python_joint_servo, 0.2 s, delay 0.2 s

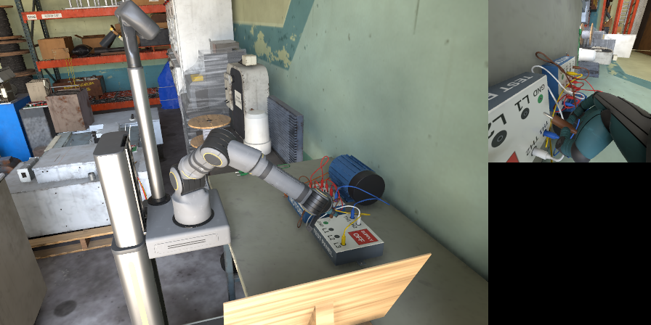R joints 70 46 40 95 -138 -53 5, 528 -163 122, 74 5 -67, -1 100 6, 1, tips 16 28 90, 16 46 92, 5 38 53. Torso joints 586. Base. Camera 39 -1062 764, 18 89 -41, 97 -23 -6
arm.servo_j([1.216, 0.806, 0.694, 1.652, -2.405, -0.919, 0.092])
arm.gripper.move(0.001)
arm.move_thumb(0.016, 0.028, 0.090)
arm.move_index(0.016, 0.046, 0.092)
arm.move_middle(0.005, 0.038, 0.053)
torso.move(0.586)
base.move(0.000, 0.000, 0.000)

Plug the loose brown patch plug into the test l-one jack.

arm.servo_j([1.201, 0.856, 0.678, 1.641, -2.404, -0.889, 0.048])
arm.gripper.move(0.000)
arm.move_thumb(0.015, 0.038, 0.085)
arm.move_index(0.018, 0.036, 0.086)
arm.move_middle(0.005, 0.038, 0.052)
